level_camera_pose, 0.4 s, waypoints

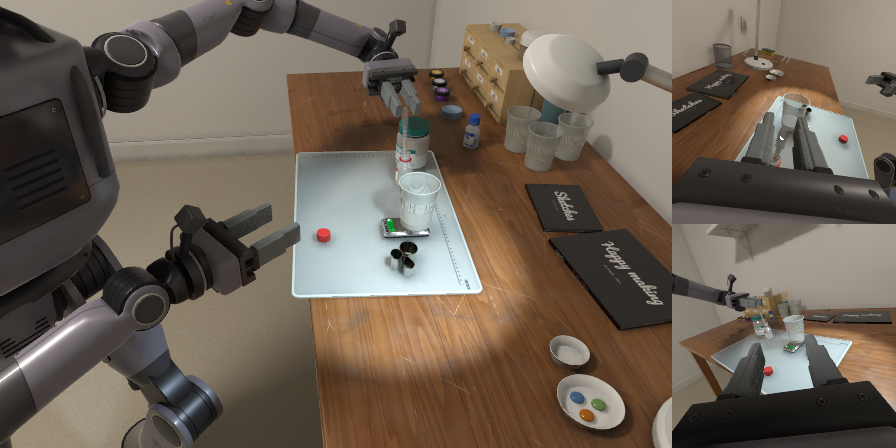R -79 458 608, 73 -1 68, 68 1 -73, 52. L 132 445 959, 26 22 -94, -96 0 -27, 26. Camera 606, 0 60 80, 100 0 0
R480614402573499568568501427052 L533611490526522406404500473026

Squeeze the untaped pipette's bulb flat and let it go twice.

L531595499524544414404500473026
